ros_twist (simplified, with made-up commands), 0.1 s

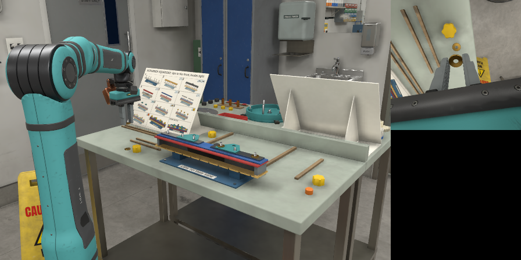R 555 198 122, 0 0 -100, -97 26 0, 24. Base. Camera -461 -635 477, 85 44 -30, 46 -89 -3

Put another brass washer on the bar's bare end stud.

twist: {linear: {x: 0.030, y: -0.253, z: 0.009}, angular: {x: 0.00, y: 0.00, z: 0.00}}
gripper: {position: 0.001}
cmd_vel: {linear: {x: 0.000, y: 0.000}, angular: {z: 0.00}}
